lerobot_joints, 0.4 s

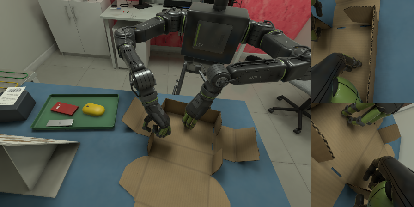R joints 86 32 -88 74 94 -54 -60, 623 -122 843, 42 -17 -89, 3 98 -18, 17, tips 17 25 107, 17 69 108, 6 44 74, -10 40 66, -22 39 58. L joints 97 20 -100 89 93 -73 20, 463 29 843, -28 34 -90, -58 68 44, 96, tips 16 9 123, 21 -104 125, 4 -110 124, -12 -107 121, -28 -103 103. Torso joints 310. Base. Camera 932 -33 1367, -66 -19 -73, -32 95 4
{"right_j1.pos": 85.6, "right_j2.pos": 32.0, "right_j3.pos": -87.6, "right_j4.pos": 73.8, "right_j5.pos": 93.7, "right_j6.pos": -54.5, "right_j7.pos": -59.8, "right_grip.pos": 17, "right_thumb_x.pos": 16.8, "right_thumb_y.pos": 24.6, "right_thumb_z.pos": 106.8, "right_index_x.pos": 17.4, "right_index_y.pos": 68.6, "right_index_z.pos": 107.6, "right_middle_x.pos": 6.1, "right_middle_y.pos": 43.7, "right_middle_z.pos": 73.9, "right_ring_x.pos": -10.1, "right_ring_y.pos": 40.1, "right_ring_z.pos": 65.8, "right_little_x.pos": -21.8, "right_little_y.pos": 39.4, "right_little_z.pos": 58.1, "left_j1.pos": 96.7, "left_j2.pos": 19.6, "left_j3.pos": -99.8, "left_j4.pos": 89.1, "left_j5.pos": 92.7, "left_j6.pos": -72.6, "left_j7.pos": 19.6, "left_grip.pos": 100, "left_thumb_x.pos": 15.7, "left_thumb_y.pos": 9.4, "left_thumb_z.pos": 122.6, "left_index_x.pos": 20.9, "left_index_y.pos": -104.1, "left_index_z.pos": 124.8, "left_middle_x.pos": 3.8, "left_middle_y.pos": -109.6, "left_middle_z.pos": 124.2, "left_ring_x.pos": -12.2, "left_ring_y.pos": -106.9, "left_ring_z.pos": 121.2, "left_little_x.pos": -27.9, "left_little_y.pos": -103.3, "left_little_z.pos": 102.8, "t1.pos": 310.2, "forward.pos": 0.0, "left.pos": 0.0, "turn_left.pos": 0.0}

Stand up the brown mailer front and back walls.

{"right_j1.pos": 84.8, "right_j2.pos": 26.3, "right_j3.pos": -84.8, "right_j4.pos": 61.7, "right_j5.pos": 94.6, "right_j6.pos": -53.6, "right_j7.pos": -69.0, "right_grip.pos": 8, "right_thumb_x.pos": 17.8, "right_thumb_y.pos": 29.4, "right_thumb_z.pos": 105.8, "right_index_x.pos": 18.0, "right_index_y.pos": 59.7, "right_index_z.pos": 107.8, "right_middle_x.pos": 6.1, "right_middle_y.pos": 44.0, "right_middle_z.pos": 73.3, "right_ring_x.pos": -10.1, "right_ring_y.pos": 40.2, "right_ring_z.pos": 65.5, "right_little_x.pos": -21.3, "right_little_y.pos": 39.2, "right_little_z.pos": 59.9, "left_j1.pos": 96.1, "left_j2.pos": 18.8, "left_j3.pos": -100.3, "left_j4.pos": 87.7, "left_j5.pos": 93.4, "left_j6.pos": -73.3, "left_j7.pos": 18.4, "left_grip.pos": 100, "left_thumb_x.pos": 13.5, "left_thumb_y.pos": 8.7, "left_thumb_z.pos": 122.6, "left_index_x.pos": 21.0, "left_index_y.pos": -105.8, "left_index_z.pos": 124.1, "left_middle_x.pos": 3.8, "left_middle_y.pos": -122.0, "left_middle_z.pos": 121.7, "left_ring_x.pos": -12.1, "left_ring_y.pos": -106.9, "left_ring_z.pos": 121.2, "left_little_x.pos": -28.0, "left_little_y.pos": -104.9, "left_little_z.pos": 102.5, "t1.pos": 309.9, "forward.pos": -0.1, "left.pos": 0.0, "turn_left.pos": 0.0}
